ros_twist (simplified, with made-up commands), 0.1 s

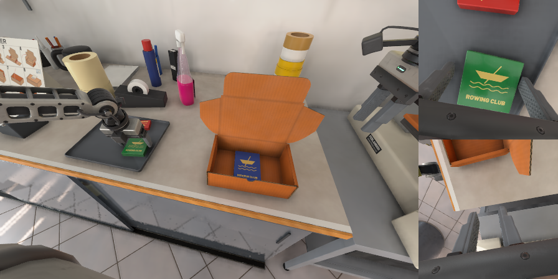R 461 -239 242, -1 8 -100, 100 6 0, 29. L 444 386 25, 24 5 -97, 19 -98 0, 95. Base. Head 14 46. Camera 119 20 460, 68 17 -72, 25 -97 0

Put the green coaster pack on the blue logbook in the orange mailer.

right_twist: {linear: {x: 0.000, y: 0.000, z: 0.000}, angular: {x: 0.00, y: 0.00, z: 0.00}}
right_gripper: {position: 0.029}
left_twist: {linear: {x: -0.003, y: 0.000, z: -0.007}, angular: {x: 0.00, y: 0.00, z: 0.00}}
left_gripper: {position: 0.095}
cmd_vel: {linear: {x: 0.000, y: 0.000}, angular: {z: 0.00}}
head: {pan: 0.00, tilt: 0.00}
